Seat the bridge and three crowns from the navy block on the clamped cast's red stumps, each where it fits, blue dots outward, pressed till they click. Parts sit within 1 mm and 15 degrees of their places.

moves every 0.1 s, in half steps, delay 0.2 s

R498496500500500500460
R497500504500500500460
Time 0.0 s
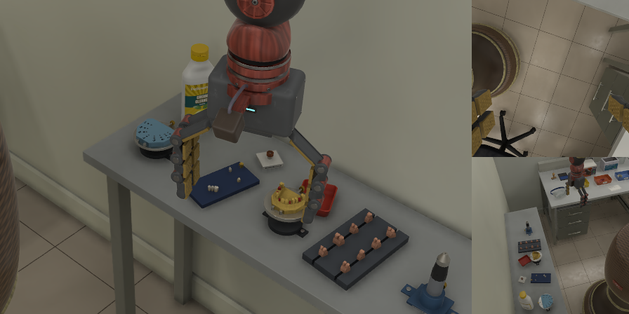C539 R509652417499600500595501469132e439507435

R496504510500502498460
R494514523500504498500
R491522541500506498500
R488536563500506498460
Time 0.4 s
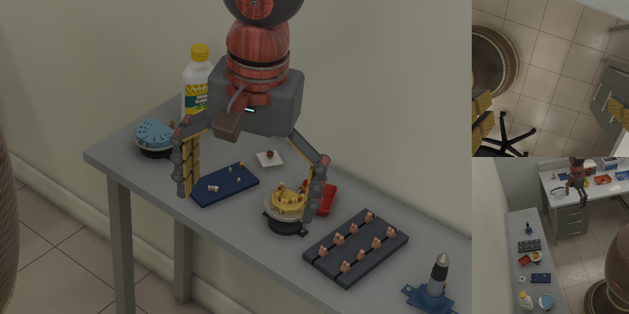C539 R509653419500600500595500468132e440507436

R487548581500508500460
R486554591500508500460
R485556595502508500462
R483558595502508498500
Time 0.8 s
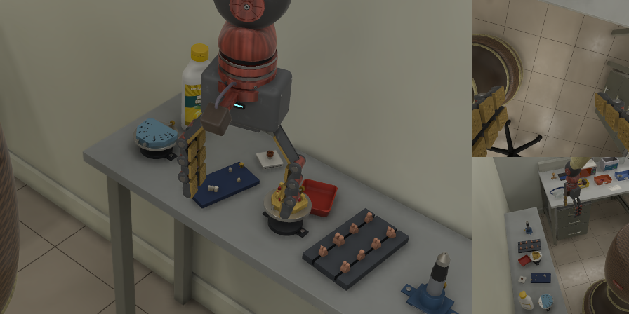C539 R507662433500600499593500463103e442509440

R485558595502508498500
R483558595502510500500
R485558597502510500500
R485558597502508498500
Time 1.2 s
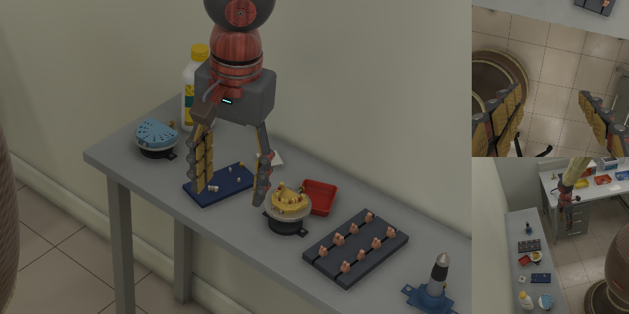C539 R504674452500600499591500458070e448515450

R485558597502508498500
R485556595502508498500
R483558595502508500500
R487558597502508500500
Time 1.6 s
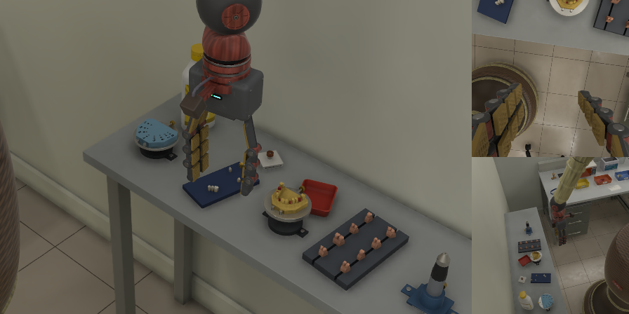C539 R502687472500600499588499452070e455523462

R485558597504510501500
R485556595504510499500
R485556593502508498500
R486552587502508498500
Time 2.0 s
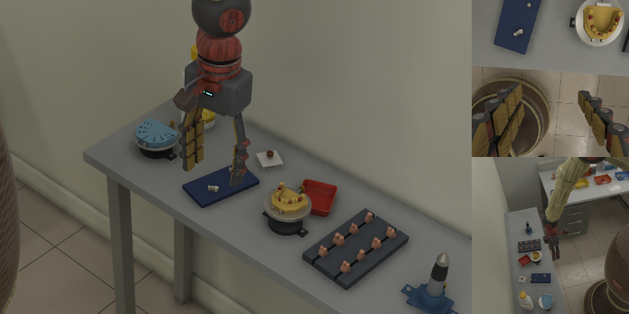C539 R499700492500600499584500446070e459533476

R488546579502508498500
R490536565502508500500
R492528549502506500500
R495518532502506500500
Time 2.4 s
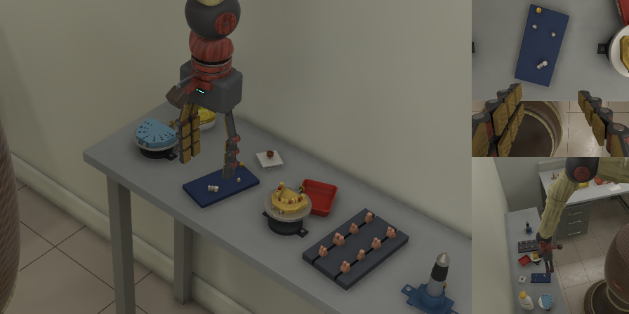C539 R497711510500600499581499441070e461543489

R495508517
R499500508
R498498502502500498500
hold
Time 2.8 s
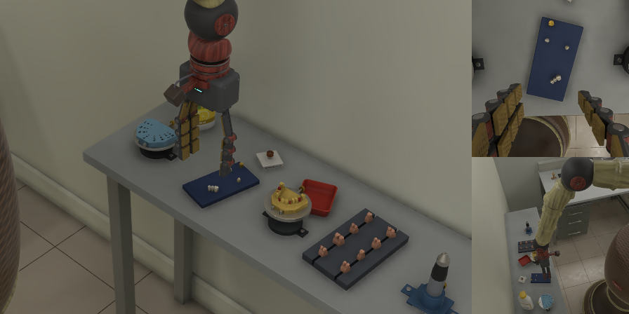C539 R496715516500600499579500438070e461548495

hold
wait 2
R498494500
R496492497
hold
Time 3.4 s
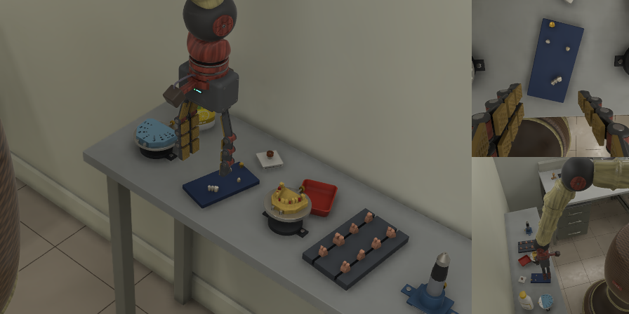C539 R496715516500600500579500438070e461549495

hold
hold
R500498500500506500460
R500500500500514500460
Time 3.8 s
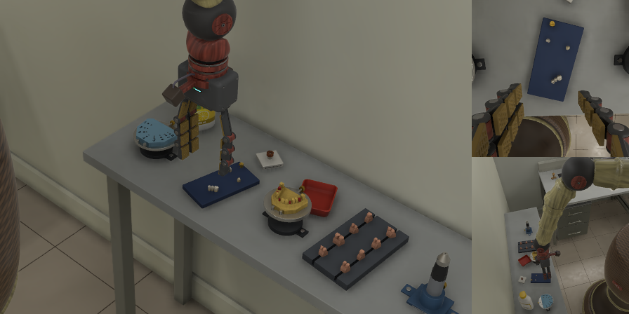C539 R496714516500600500579500438070e461548495

R500506500500530500460
R502512498500544500500
R504518499500556500460
R506520499502562500461
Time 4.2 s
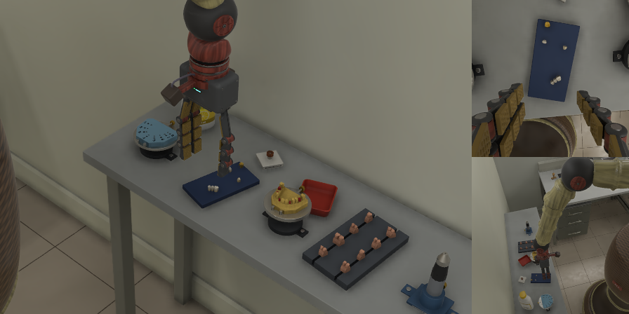C539 R496715516500600500572500430064e461549495

R508522499502564500500
R506522499500566500500
R504522499500564500500
R504518501500562498500
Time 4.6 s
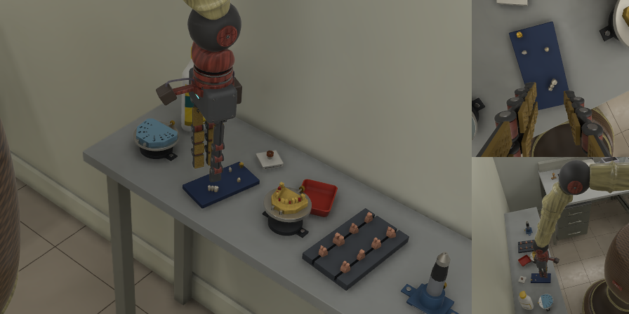C539 R498720516500600500536500407029e464553496

R502514498500556498500
R500508500500546500500
R500504498502530500500
R498502498502516500500
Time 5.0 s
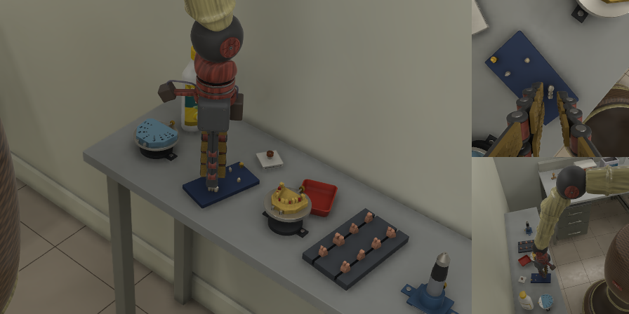C539 R499725516500600499493499400017e465558497

hold
hold
R498496500
hold
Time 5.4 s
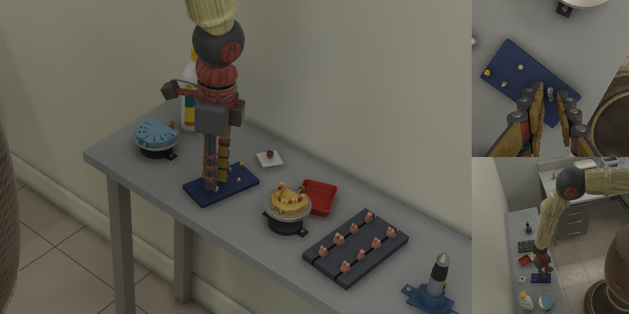C539 R499726516500600500478500402017e466559496

hold
R498502500500502500500
R498508500
R498512500
R500510500
R498508498
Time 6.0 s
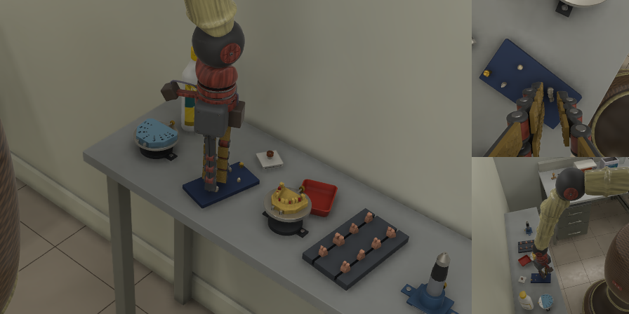C539 R499727516499600500477500403017e466560497

R498506498500500498500
R498504498
R498502500
hold
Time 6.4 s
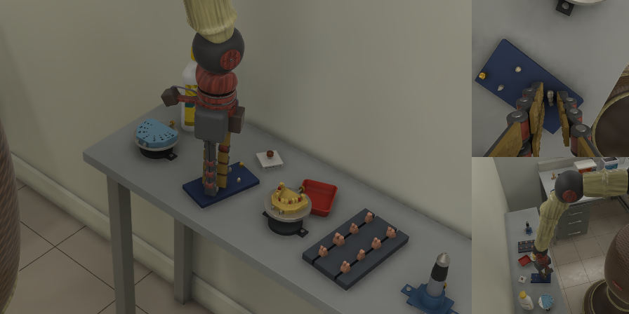C539 R499729516500600500477500403017e467562497

R498502500
hold
hold
R498498500
R498496500500500500492
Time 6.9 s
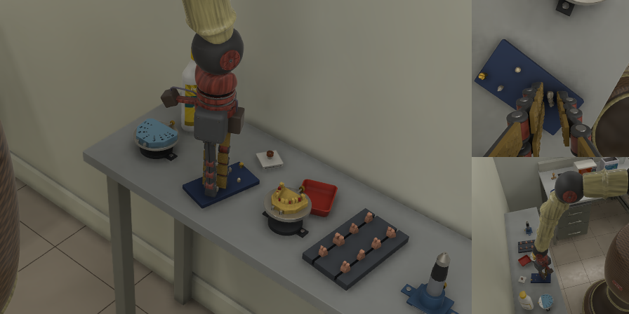C539 R499730516500600500477500403017e467562497

R498494500500500500492
R498494500500500498490
hold
R496496497500500500500
hold
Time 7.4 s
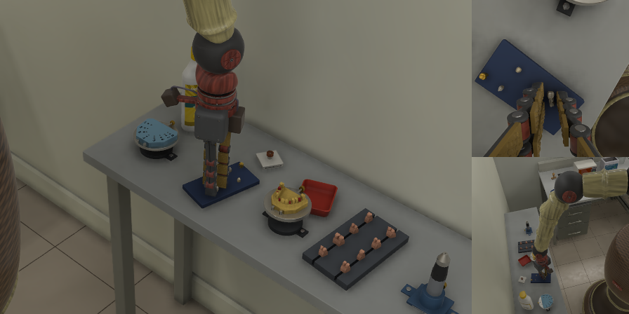C539 R499729516500600500477500403014e467562497

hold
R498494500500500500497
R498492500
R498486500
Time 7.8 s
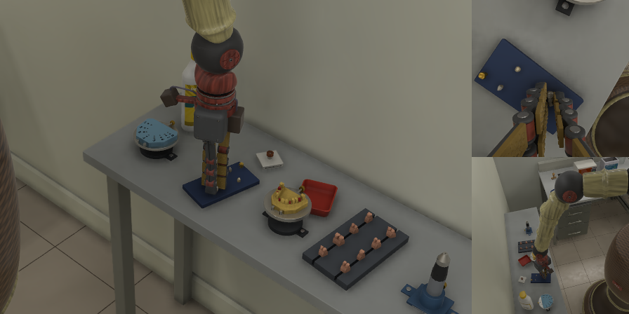C539 R499729516500600500477500403008e467562497

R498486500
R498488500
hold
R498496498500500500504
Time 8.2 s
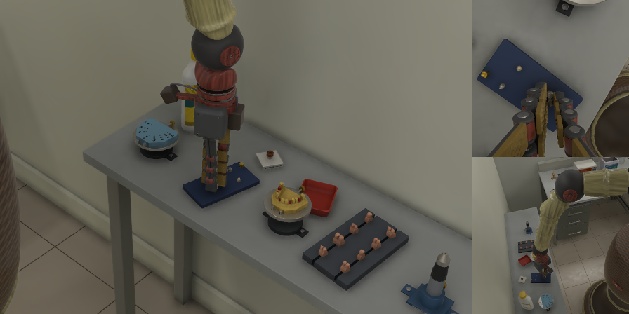C539 R499728516500600500477500403008e466560497

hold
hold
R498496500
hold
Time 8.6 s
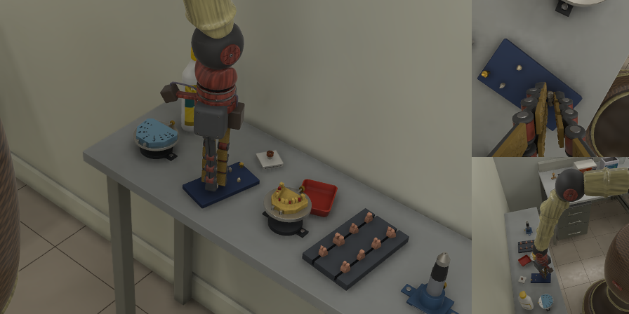C539 R499727516500600499477499403008e466560497

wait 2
R500492500
R500484498
R500468498500494500500
R501454496500486500500
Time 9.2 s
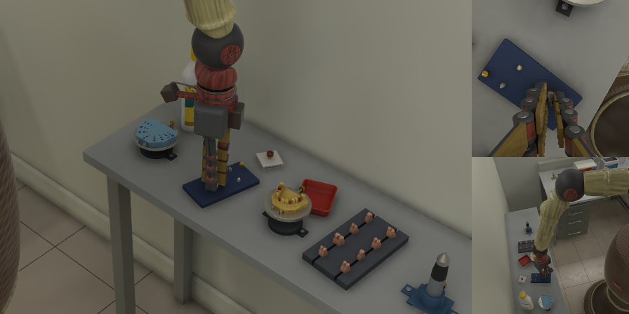C539 R499727516500600499477499403008e466560497

R509440493500470500500
R518430489500456500500
R527428484500444500500
R533432481500438500500
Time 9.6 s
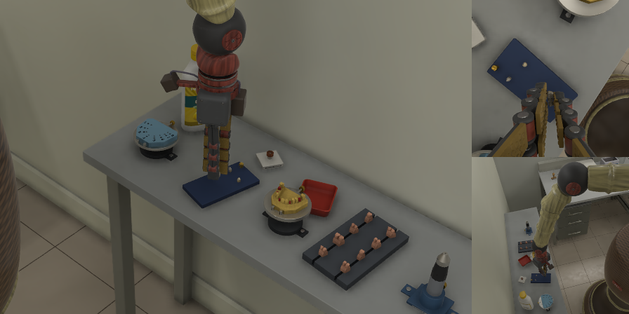C539 R500719516500600500488500401008e464553495

R536442479498436500500
R536450479498436500500
R531464483498444500500
R525472486500454500500
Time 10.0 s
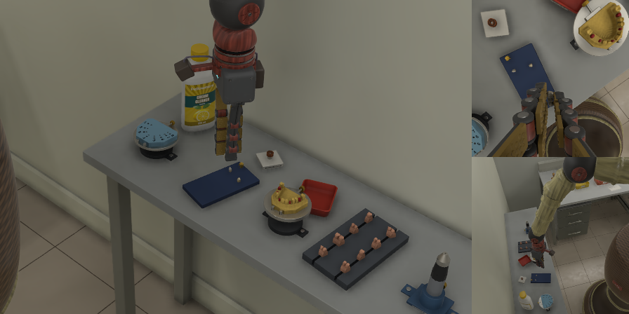C539 R507706512500600500530500405008e463544489

R514484490500470500500
R507490495500484498500
R501494496
R498494498500498500500
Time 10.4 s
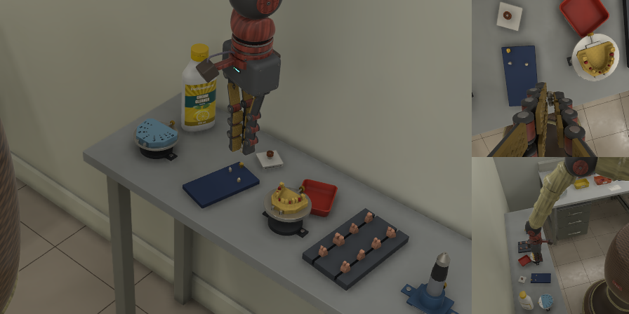C539 R512700509500600500560500420008e464541486

hold
hold
R503500496500496500500
R509502493500488500500
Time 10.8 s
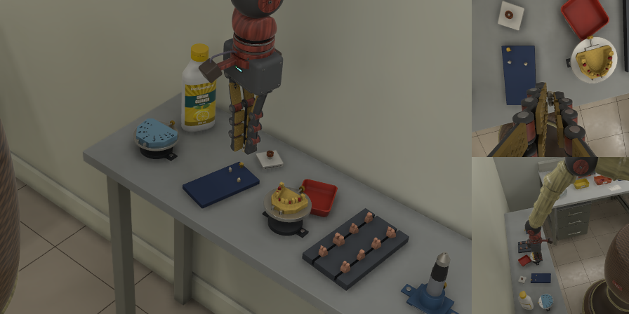C539 R513700509500600500562500422008e464541486

R523510485500476498500
R538516478500464498500
R547522471500456500500
R549524469500452500500
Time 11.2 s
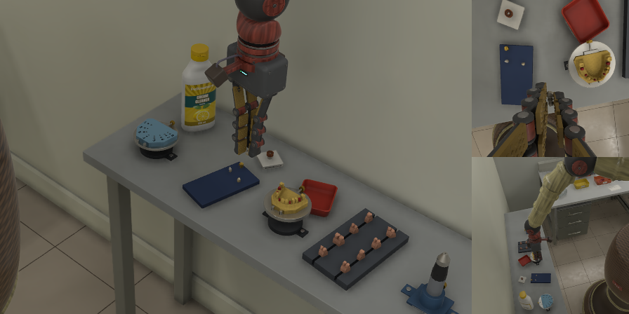C539 R515701508500600500569500427008e465542485

R538526476500456498500
R525524484498464498500
R511514492498476498500
R503506496500486498500
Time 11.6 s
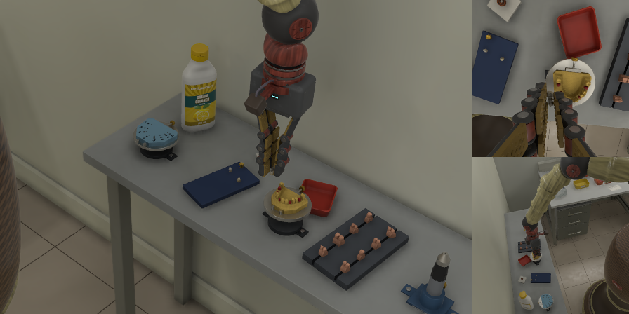C539 R525707502499600501588501453008e472549481

hold
R498500500
hold
hold
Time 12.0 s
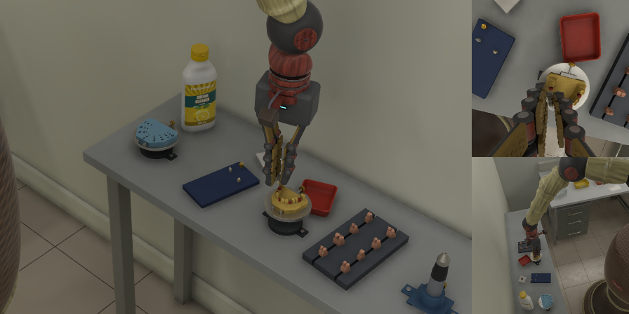C539 R526710501500600500593500464008e473552481

R498502498
R498510498
R498512498
R500508498
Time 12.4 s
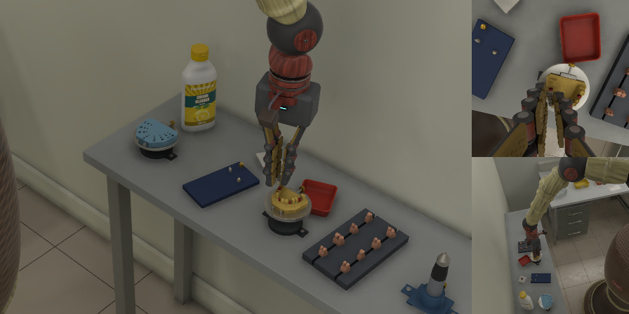C539 R527710501500600500593500463008e474552481

R498504500
R496504499
R498504500
R498504498500498500500
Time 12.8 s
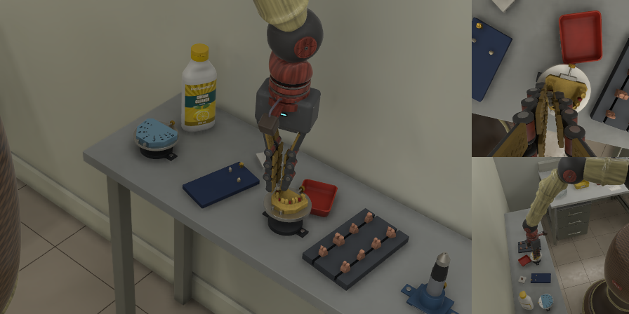C539 R527713501500600500593500463008e474555482

R498504498
R496504497
R498500500
hold
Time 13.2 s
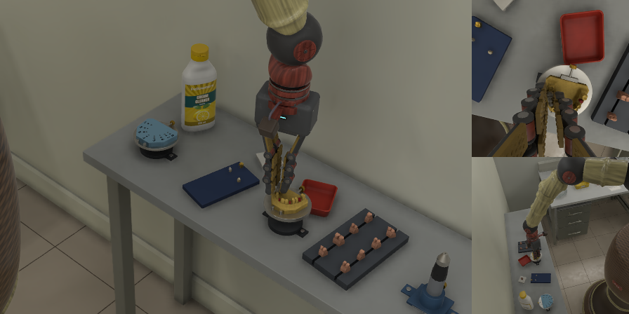C539 R527715501500600500593500464008e475556482

hold
R498496500500500500510
R498496500500500500505
hold
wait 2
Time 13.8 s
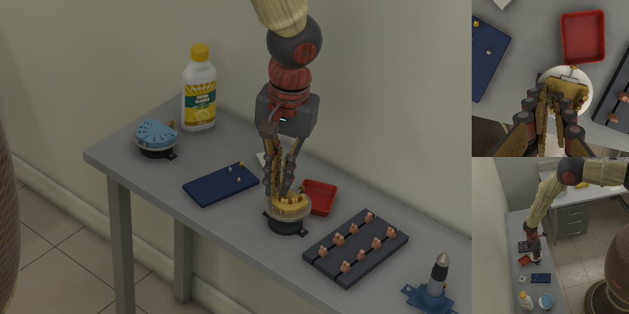C539 R527715501500600500593500464008e475556482

hold
hold
hold
R498494498
R498490498
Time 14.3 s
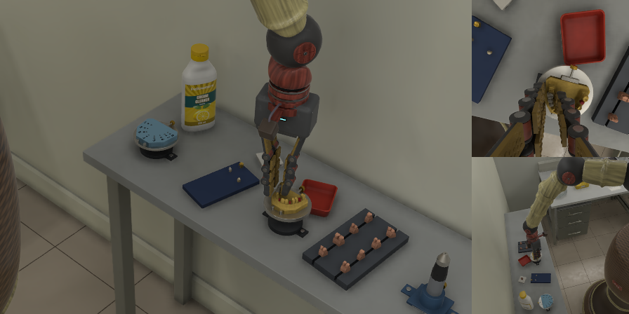C539 R527715501500600500593500464013e475556482

R498484500
R498482500
R496482499
R492488501
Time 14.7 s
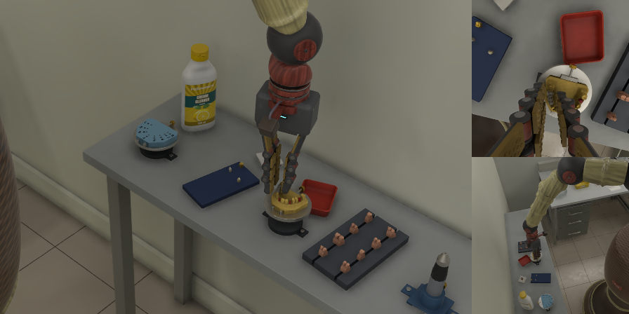C539 R527714501500600500593500464013e475555482

R489494502
R491498503
hold
hold
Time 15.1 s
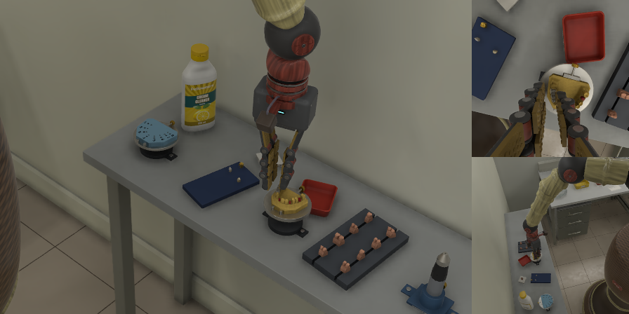C539 R526712501500600500593500464013e474554482

R498496498500500500487
hold
hold
hold
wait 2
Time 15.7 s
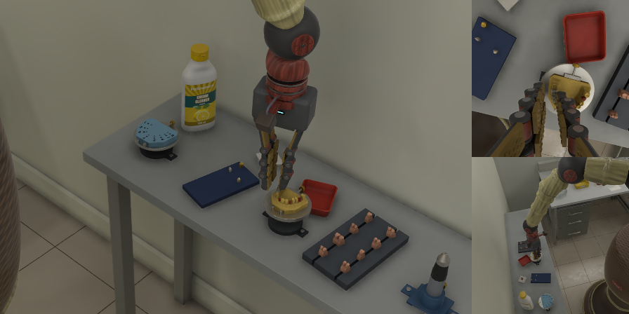C539 R526712501500600500593500464012e474554482

hold
hold
R496498499
R496502499
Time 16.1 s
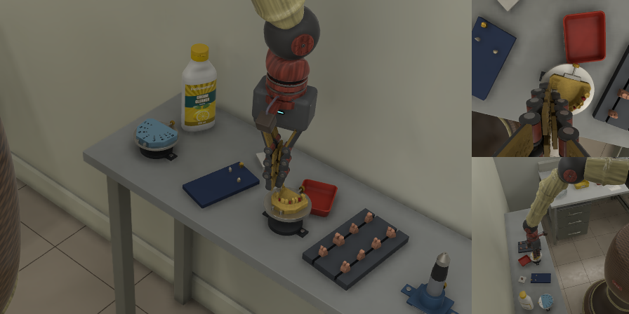C539 R526712501500600500593500464000e474554482

R498506500
R498508500
R498510498
R496512497
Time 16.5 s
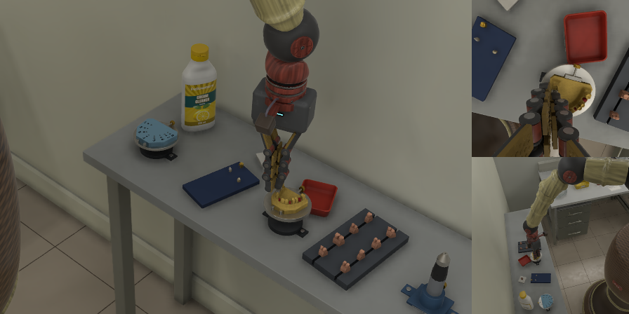C539 R526714502500600500593500464000e474555482

R496518497
R496526497
R496528497
hold
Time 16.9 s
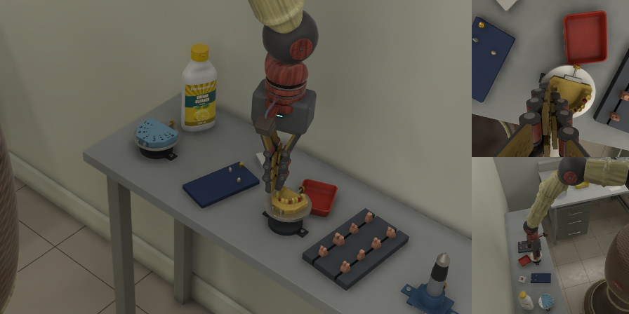C539 R526714502500600500593500464000e475556482

hold
R496510497
R496494497
R496488497
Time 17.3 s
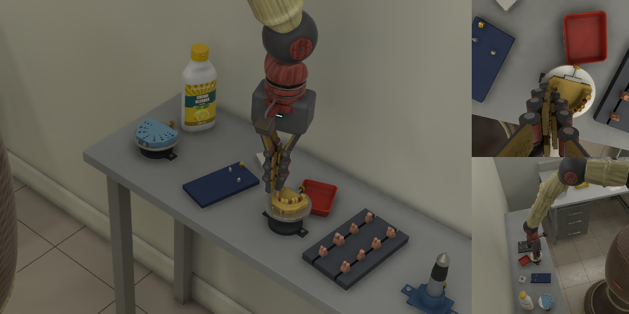C539 R526714502500600500593499464000e475556483

R496486499500502498514
R489484502500506498500
R487484508500514500500
R486488514502530500500
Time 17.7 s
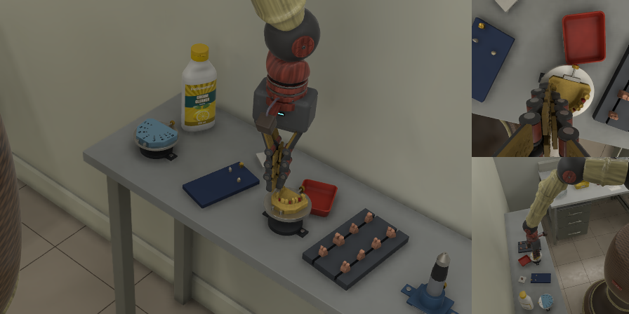C539 R526713502500600500593500463000e474554482

R485496520502546500500
R482502522500558500500
R480504523500564500500
R478504523500568500500
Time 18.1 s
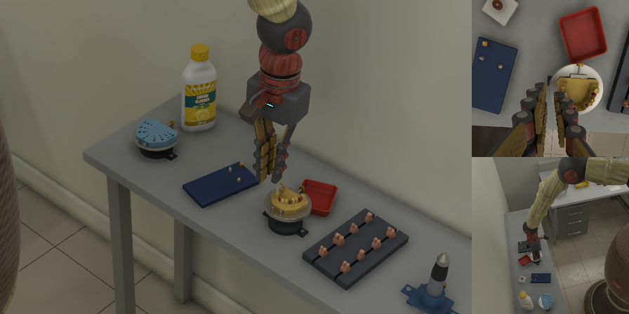C539 R523712505500600500581500442013e472553484

R478504523502568500500
R480506523502568500500
R480508523502568500500
R482510522500568500500
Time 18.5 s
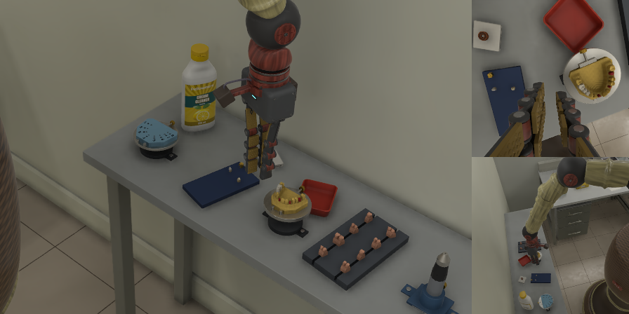C539 R519714510500600500545500411014e471553488

R482510522500568500500
R482510522502568500500
R483512520502568500500
R483514518502568500500
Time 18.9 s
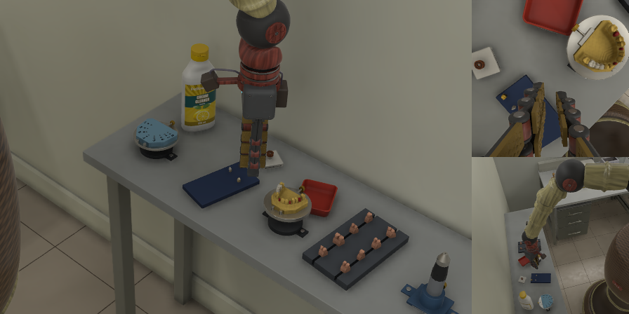C539 R516716515500600499498499400014e470555491

R483516520500566500500
R485518518500566500500
R488518514502568500500
R491518509502568500500
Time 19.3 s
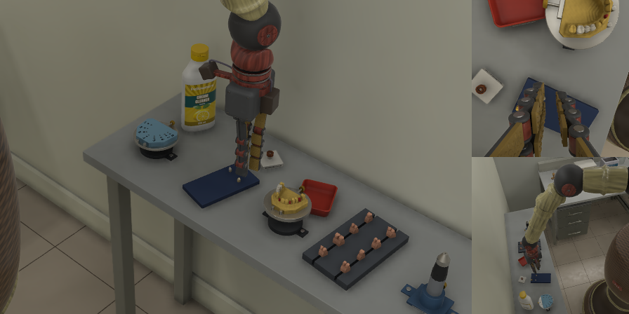C539 R513720519500600499452499412014e469558495

R493518505502564500500
R495516503500556500500
R498510502500546498500
R498504500500530498500
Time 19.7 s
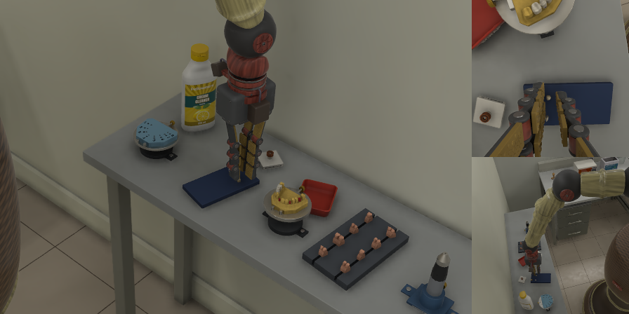C539 R511725521499600500417499444014e469562497

R496500499500516500500
R498498500500506500500
R498498500500502500500
hold
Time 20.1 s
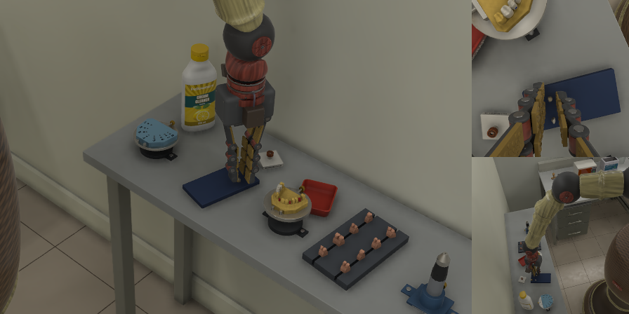C539 R511726521500600500408500461014e470563497

hold
R498500498500504500500
R498504498500508500500
R498506498
R500506500
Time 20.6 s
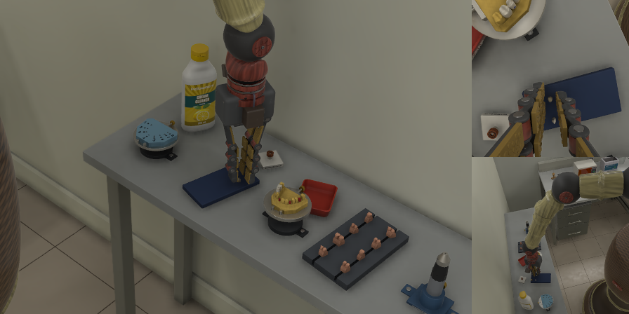C539 R511727521500600499407500462014e470564498

R498506500
R498504500
hold
R498498498
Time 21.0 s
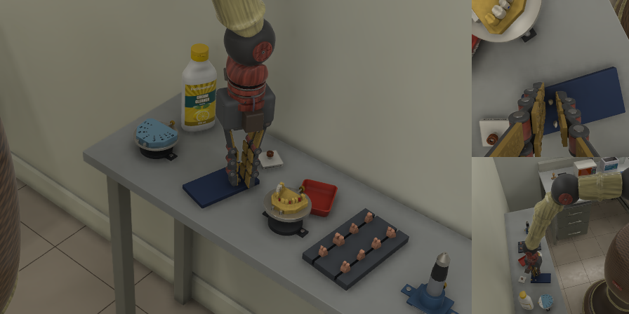C539 R511729521499600499406499465014e470566498

R498498498502502498493
hold
R498496500500500500500
hold
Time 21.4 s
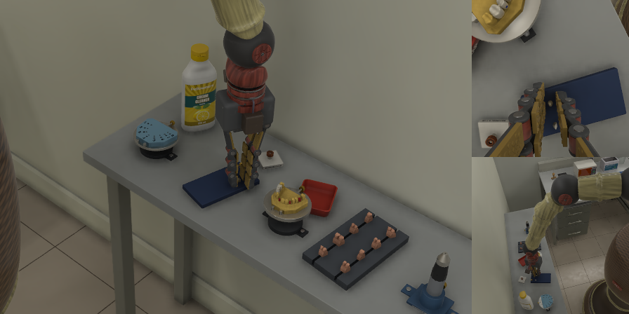C539 R511729521500600500406500465014e470566498

hold
hold
hold
hold
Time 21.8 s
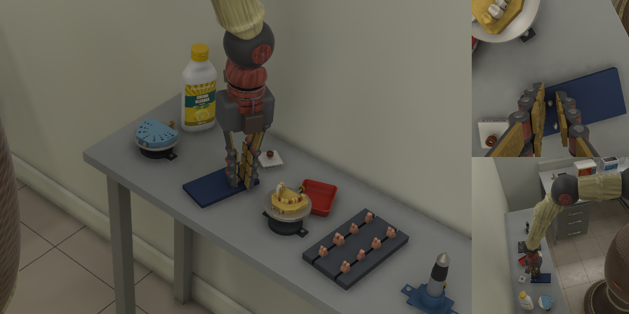C539 R511730521500600500406500465014e470566498

R498496500500500500497
R498494500
R498492500
R498488498
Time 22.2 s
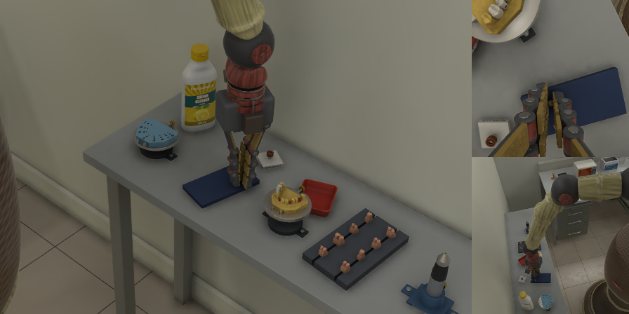C539 R511729521500600500406500465005e470566498

R498486498
R498488498
R498492500
hold
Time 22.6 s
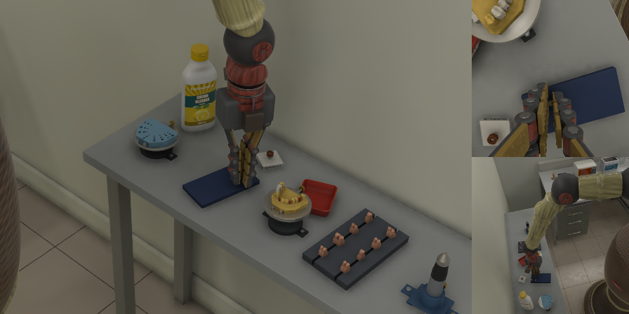C539 R511728521500600500406500465005e470565498

hold
R498494500
R498492498
R498488498500494500500
R498482498500484500500
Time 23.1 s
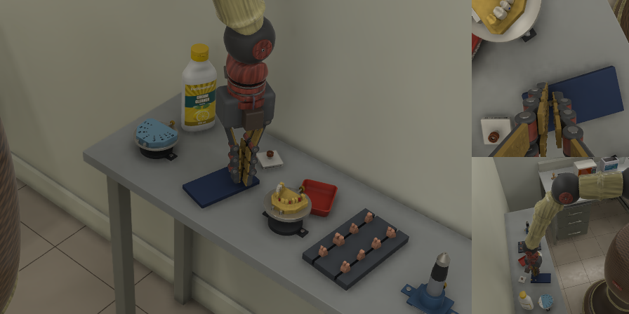C539 R511727521500600500406499465005e470565498

R498476498500468498500
R501474496500452500500
R501474492500440500500
R506474491500432500500
